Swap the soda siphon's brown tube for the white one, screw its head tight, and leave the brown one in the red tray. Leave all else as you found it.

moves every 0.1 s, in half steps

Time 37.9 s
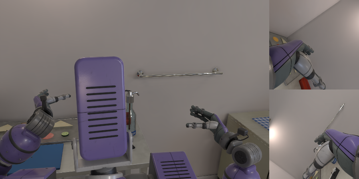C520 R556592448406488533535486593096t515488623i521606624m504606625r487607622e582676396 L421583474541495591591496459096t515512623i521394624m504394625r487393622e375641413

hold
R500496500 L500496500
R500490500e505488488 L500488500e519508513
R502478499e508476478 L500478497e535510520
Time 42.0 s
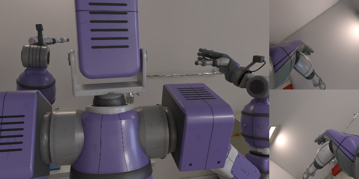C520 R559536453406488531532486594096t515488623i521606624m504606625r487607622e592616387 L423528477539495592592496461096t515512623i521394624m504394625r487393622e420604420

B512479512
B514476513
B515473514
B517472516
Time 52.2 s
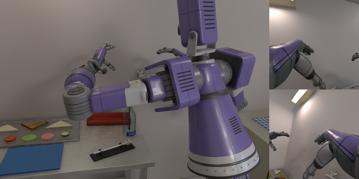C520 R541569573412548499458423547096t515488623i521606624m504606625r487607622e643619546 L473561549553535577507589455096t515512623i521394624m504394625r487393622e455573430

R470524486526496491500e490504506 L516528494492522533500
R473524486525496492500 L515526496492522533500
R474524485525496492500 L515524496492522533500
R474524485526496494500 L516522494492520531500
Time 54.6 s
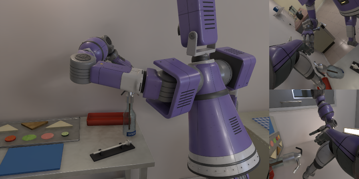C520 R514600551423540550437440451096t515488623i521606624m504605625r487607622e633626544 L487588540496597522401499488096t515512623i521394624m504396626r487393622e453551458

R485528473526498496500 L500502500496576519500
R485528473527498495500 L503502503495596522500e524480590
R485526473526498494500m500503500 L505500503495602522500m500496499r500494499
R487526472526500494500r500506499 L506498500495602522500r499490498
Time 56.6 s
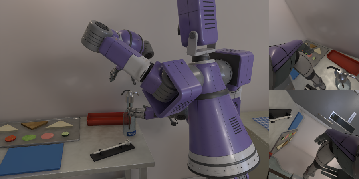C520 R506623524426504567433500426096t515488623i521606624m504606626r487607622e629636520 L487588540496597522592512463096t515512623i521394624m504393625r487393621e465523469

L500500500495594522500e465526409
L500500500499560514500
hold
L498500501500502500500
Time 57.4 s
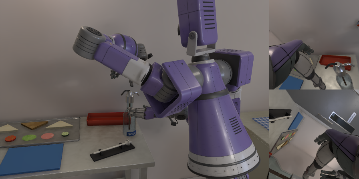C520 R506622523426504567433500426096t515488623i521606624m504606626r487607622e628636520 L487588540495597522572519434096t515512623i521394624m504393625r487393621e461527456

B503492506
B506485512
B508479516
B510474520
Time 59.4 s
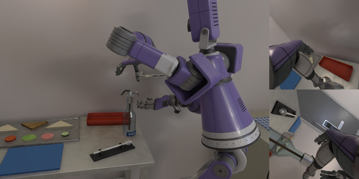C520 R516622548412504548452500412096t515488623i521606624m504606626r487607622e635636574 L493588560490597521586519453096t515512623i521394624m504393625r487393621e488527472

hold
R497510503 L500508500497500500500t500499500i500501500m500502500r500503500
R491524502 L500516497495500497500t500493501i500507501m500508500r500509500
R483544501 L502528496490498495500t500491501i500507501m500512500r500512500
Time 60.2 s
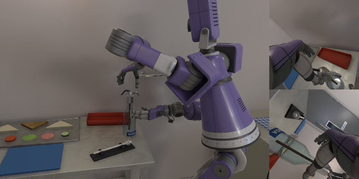C520 R508640550412504548452500412096t515488623i521606624m504606626r487607622e633638569 L494600557497600505588505452076t515497625i521407626m504405625r487405621e486529477

R456548519 L503550495488498495500i500500499e495510528
R451534523 L502548496492498496500i500499499e494514524
R453526524 L500546497495500497500e493516516
R456520522 L499544498t500501500
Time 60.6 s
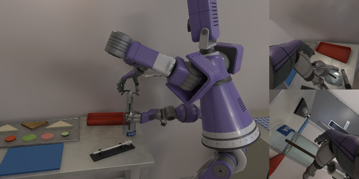C520 R498647555412504548452500412096t515488623i521606624m504606626r487607622e625639569 L495610556500600500588500453079t515500624i521406625m504406625r487405621e485532482

R464516520 L500542500
R473510515 L501538502
R484508509 L500534500
R493504504 L500526500
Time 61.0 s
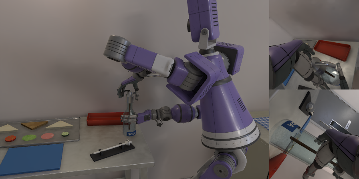C520 R493650558412504548452500412096t515488623i521606624m504606626r487607622e619639570 L495618557500600500588500453080t515500624i521406625m504406625r487405621e483537485

L502518499
R500500500 L500508500
hold
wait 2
Rt500505501i500495501m500494500r500494500 Lt500494500i500507500m500506500r500507500
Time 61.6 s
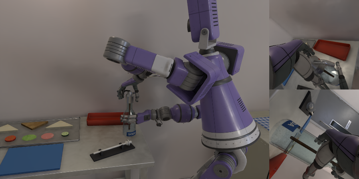C520 R493650558412504548452500412096t515488623i521606624m504606626r487607622e619639571 L495620557500600500588500453080t515501624i521406625m504406625r487405621e483538486

Rt500511501i500489501m500489500r500488500 Lt500489500i500513500m500511500r500512500
Rt500512501i500488501m500489500r500489500 Lt500488500i500514500m500512500r500513500
Rt500513500i500488500m500489500r500489500 Lt500489500i500513500m500512500r500513500
Rt500512500i500489500m500488500r500489500 Lt500490500i500512500m500512500r500512500
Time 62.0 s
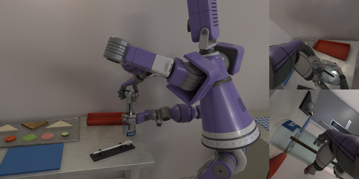C520 R493650558412504548452500412077t515501624i521592626m504594626r487595622e619639571 L495620557500600500588500453054t515489624i521421625m504418625r487419621e483538486

Rt500513500i500489500m500488500r500489500 Lt500490500i500505500m500511500r500506500
Rt500499500i500501500m500488500r500489500 Lt500503500i500504500m500505500r500505500
Rt500509500i500496500m500499499r500496500 Lt500501500i500501500m500499500r500505500
Rt501528498i500486500m500495499 Lt501484497i500510498m500502499
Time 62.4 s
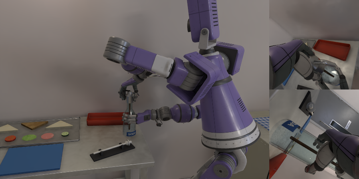C520 R493650558412504548452500412069t515503624i521588625m504586626r487582622e619639571 L495620557500600500588500453045t515487625i521426625m504427625r487428621e483538486

Rt503546491i499476498m500491498 Lt502466491i499518495m500508497
Rt503548489i499473497m500486498 Lt504455484i499524492m500512496
Rt503547488i499471496m500484497r500499500 L500500500t504458485i499525492
Lt505457484i499528491m501514496r500503500
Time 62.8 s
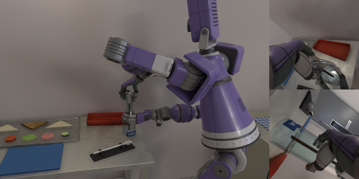C520 R492650558412504548452500412064t515509624i521588625m504588625r487583622e619639571 L495620556500600500588500453039t515482624i521428625m504428624r487431621e483538486

hold
Lt504460486i500527492
Lt503465489i500522494m500511497
Lt503470492i500519496m500509498
R502502499 Lt502478495i499514497m500507499
R502508499m501483497r501493499 Lt501482497i499512498m500506499
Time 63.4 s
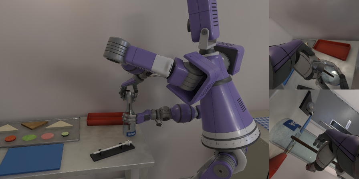C520 R493650558412504548452500412064t515509624i521588625m504588625r487583622e619639571 L495620556500600500588500453040t515482624i522428626m504428625r487433621e483538486

R502514499 Lt501486498i499510498m500505499
R502518499 Lt501488498i499509498m500504499
R500524500 Lt501485498i500510498
R500528500 Lt502478496i500514497m501506498
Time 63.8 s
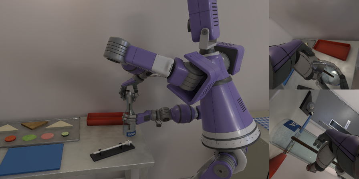C520 R492650558412503547453499412064t513508624i520587625m503587625r487581622e618640569 L495620556500600500588500453041t515484624i521428625m504428625r487433621e483538486

R503530500t506547488i501473497m501485497 Lt503469492i500519495m501509497
R503532500 Lt503468491i499520494
Lt503467491i499521494m500511497r500502500
R503530500503500495500 Lt503468491
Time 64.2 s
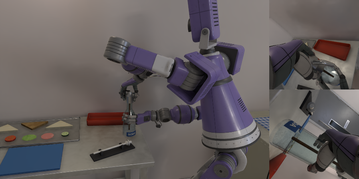C520 R492651558412502547453497412064t510508624i519587625m502587625r486582622e618640568 L495620556500600500588500453039t515483624i521428625m504428625r487433621e483538486

Lt503470492
Lt503472493i499518495m501510497
Lt503475494i499517496m501509498
R503532500 L498500501500484500500t503478495i499515497m501508498
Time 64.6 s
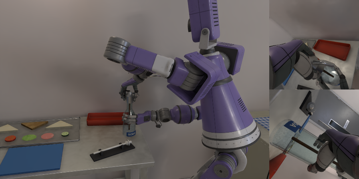C520 R492651558412502547453497412064t510508623i519587625m502587625r486582622e618640569 L495620556500600500589500454040t515483624i521428626m504428625r487435621e483539486

R503534500 L498500501500454500500t502479496i500514497
L498502501500432500500t503480496e510498570
L498502501500424500500t507482497i499513497
L499500498499422498500t514482498i498511498r500502500
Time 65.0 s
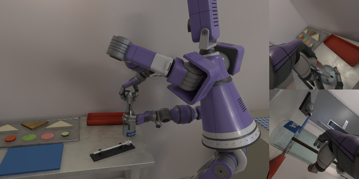C520 R492651557411502545455497411064t509508623i519587625m502588625r486582621e618640569 L495620557499600499600501496038t501484623i522433625m505428625r488432622e484539497

L500500497502418499500t520483498i498506498m499508498r499501500
L502500499502414499500t522483499i499504499m499506499
L503500500502416499500t520485500i499503500
R501532504 L501502502500418500500t515486498i499509498m500508498e512512542
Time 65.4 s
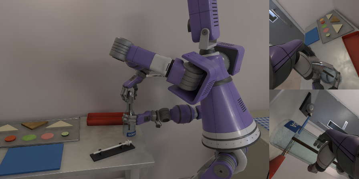C520 R492651557411502545455497411064t509508623i518587625m502587625r486582621e618640571 L495619556500600499587500550040t514482624i521427626m503426626r487433622e486542507

L500502506500418500500t510479496i499517496m500510497r500503499e518500543
L500502506500418500500t508477495i499519495m501512497e518494537
R503534503 L500502506503420500500t507476495i499520495
L498502507503438500500t506476494m501512496r501502500
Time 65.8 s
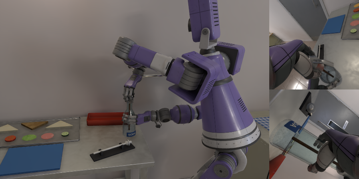C520 R492651557411502545454497411064t509508623i518587625m502587625r486582621e618639569 L495619556499600500547501588039t517481625i521427626m504427626r487436621e489542514

L499502508502468499500t505477494
Lt505478495i499518496
Lt504479496r500501500
hold
Lt502490498i499509498m500506498
Lt500500499i500501500m500501500r500499500
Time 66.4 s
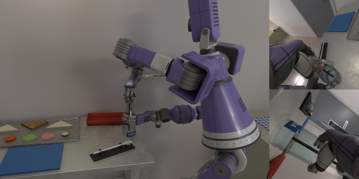C520 R492651557411502546454497411064t509508623i518587625m502587625r486582621e618639569 L495619556500600499540501592040t517480625i521425626m504426626r488437621e489543515

Lt500501500i500499500m500499500
Lt500502500i500499500m500499500r500498500
Lt500503500m500499500r500497500
Lt500503500i500499500m500499500r500497500
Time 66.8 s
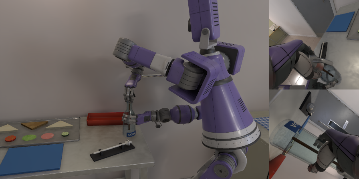C520 R492651557411502546454497411064t509508623i519587625m502587625r486582621e618639569 L495619556500600500540501592046t517483624i521421626m503422626r488434621e489543515

Lt500508500i500494499m500494499r500486500
Lt499512500i500488499m501488499r500480501
Lt499515500i499482498m501487499r500481501
Lt499517500i500483499m501483500r500480500
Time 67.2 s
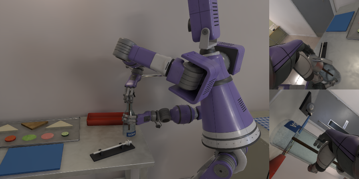C520 R492651557411502546454497411064t509508623i519587625m502587625r486582622e618639569 L495620557500600500540500592073t516496625i521407625m504410625r488414622e489543515

Lt500514500i500488500m500483500r500479500
Lt500510499i500504502m500493500r500492499
R504536505 Li501484494m500485498r499488498
Lm500484497r498483495
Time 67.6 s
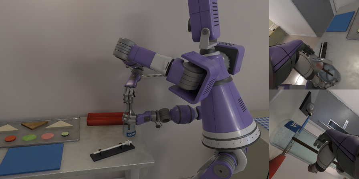C520 R492651557411502546454497411064t509508623i518587625m502587625r486582622e618640569 L495620557500600500540500592096t516509624i521395624m504392625r487397621e489543515

Li502482493r499484496
Li501487493m500489497r499488496
Lm500492498r500492497
Lm500494499
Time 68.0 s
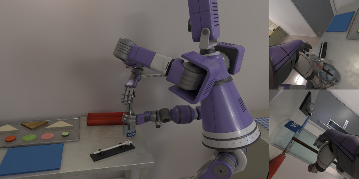C520 R492651557411502546454497411064t509508623i518587625m502587625r486582622e618640569 L495620557500600500540500592096t516509624i523377615m504377621r486379616e489543515

Lr500497499
hold
hold
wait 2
L494502500
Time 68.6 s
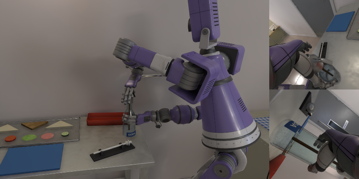C520 R492651557411502546454497411064t509508623i518587625m502587625r486582622e618640569 L495620557500600500540500592096t516509624i523376615m504375621r486378616e489543515

L493504501
hold
L496502501
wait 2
L475492492500502500500
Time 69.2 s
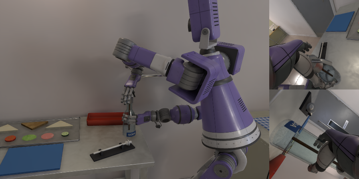C520 R492651557411502546454497411064t509508623i518587625m502587625r486582622e618640569 L495620556500600500540500592096t516509624i523376615m504375621r486378616e489544515

L441476479500506500500
L421476472500508500500
L423488471500510500500e487488456
L438498464500510500500e488488455
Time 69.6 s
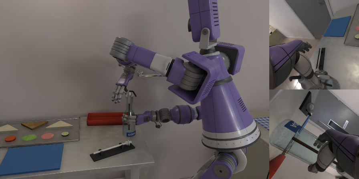C520 R492651557411502546454497411064t508508623i519587625m502588625r486583622e618640569 L482616551500600500545500589096t513511623i523376615m504375621r486378616e486541507

L452498452500510500500
L471500438500510500500
L490502432500510500500
L511502436500510500500
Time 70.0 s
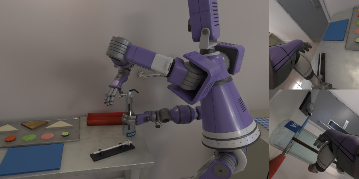C520 R492651557411502546454497411064t508509623i519588625m502588625r486583622e618639568 L476615540500600500552500585096t515514622i523376615m504375621r486378616e483539494

L531502447498508501500
R505536509 L547502463497510500500
L558502479499510498500
L564502501499510498500
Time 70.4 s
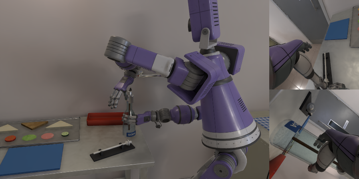C520 R492651557411502546454497411064t509508623i518587625m502588625r486582622e618639568 L485615532500600500558500582096t520510623i523376615m504375621r486378616e483538488

L562502524499512498500
L552502543499512498500e512494561
L536502558499512498500e515490564
L517502570502512499500
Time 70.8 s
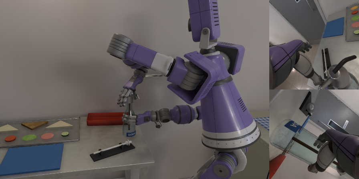C520 R492651557411502546454497411064t509508623i518587625m502588625r486582622e618639568 L496615539500600499564501577096t517505625i523376615m504375621r486378616e485537499

L496502576502512499500
L473500573500510500500
L453500566500510500500
L439502549500510500500
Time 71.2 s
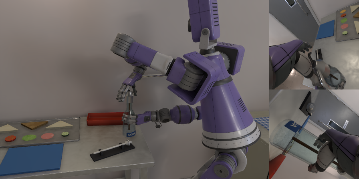C520 R492651557411502546454497411064t509508623i518587625m502588625r486582622e618640569 L493615553500600499570500572096t512505624i523376615m504375621r486378616e488538508

L426502534500510500500
L421502512501510502500
L423502492501510502500
L430502470501508502500
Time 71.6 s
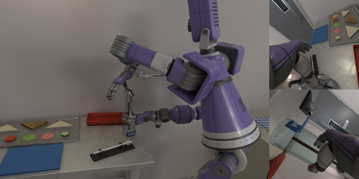C520 R492651558411502546454497411064t508509623i518587625m502588625r486583622e618640569 L479615556501600500576500565096t509511622i523376615m504375621r486378616e486539505

L442502453500508500500e488492445
L460502440500508500500
L480500433498508501500
L504502434498508501500
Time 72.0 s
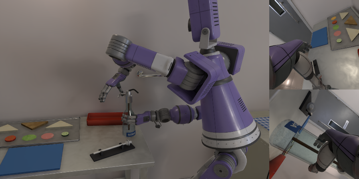C520 R492651557411502546454497411064t507509623i519588625m502588625r486583622e618639568 L472615545500600500580500560096t516516621i523376615m504375621r486378616e484537492

L523502441498508501500
L541502455500510500500
L554502470499510498500
L560502494499512498500
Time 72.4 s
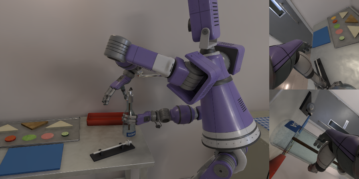C520 R492651557411502546454497411064t509509623i518587625m502588625r486583622e618639568 L480614536500600500584500554096t520509624i523376615m504375621r486378616e483537484

L561502516499512498500
L555502537499512498500
L542502553500510500500e513488568
L524502566500510500500e517492567
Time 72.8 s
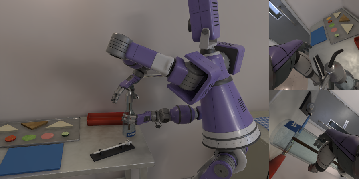C520 R492651557411502546454497411064t509509623i518587625m502588625r486583622e618639568 L491614541500600500588500548096t516505625i523376615m504375621r486378616e485535494

L506500576500512500500
L484500577500512500500
L463502571500510500500
L444502558502510499500
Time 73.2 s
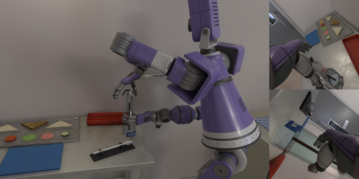C520 R492651557411502546454497411064t509508623i518587625m502588625r486583622e618639568 L490614556500600499592500540096t511505624i523376615m504375621r486378616e487536505

L431502542502510499500
L423500521501508502500
L423500499501508502500
L428502477501508502500
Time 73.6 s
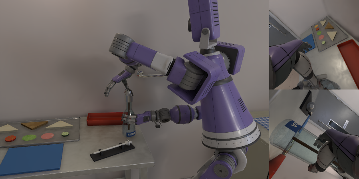C520 R492651558411502546454497411064t509509623i518588625m502588625r486583622e618639569 L478614561501600500595499533096t510513622i523376615m504375621r486378616e486538502

L437502459501508502500
L454500445500508503500
L473500437498510501500e492492428
L495502436500510500500e496492430
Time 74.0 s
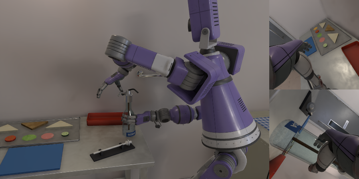C520 R491651557411502546454497411064t507509623i519588625m502588625r486583622e618640568 L470614551500600500597500525096t517516621i523376615m504375621r486378616e483537489

L516502439500510500500
L535502452498510501500
L553502466497510500500
L561502488499510498500
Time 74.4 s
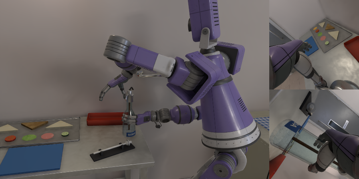C520 R492651557411502546454497411064t508509623i518587625m502588625r486583622e618639568 L477614542500600500598501519096t520507624i523376615m504375621r486378616e483536480

L565502508500512500500
L558502532500512500500
L551500551499512498500e510488568
L533502567500510497500e513488571
